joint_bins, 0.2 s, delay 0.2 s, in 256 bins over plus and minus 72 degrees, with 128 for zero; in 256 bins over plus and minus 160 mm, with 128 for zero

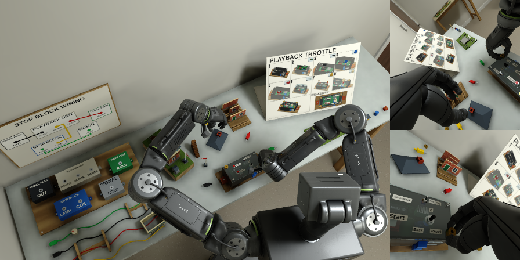R joints 116 7 -123 128 64 -76 138, 395 -7 927, 0 0 -100, 98 -22 0, 7, tips 10 28 104, 19 48 104, 5 47 103, -8 36 47, -18 35 43. L joints 122 54 -114 101 127 -56 -34, 503 170 1082, 0 0 -100, -33 94 0, 24, tips 13 -21 104, 20 -57 105, 6 -57 105, -8 -33 56, -18 -33 50. Torso joints 702. Base. Camera -136 378 2256, 48 -10 -87, -17 -99 2

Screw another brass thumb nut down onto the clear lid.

133 118 126 119 148 127 145 0 128 129 127 128 128 128 128 128 128 128 128 128 128 128 128 128 128 128 128 128 128 128 75 128 128 128 128 128 128 128 128 128 128 128 128 128 128 128 128 128 128 128
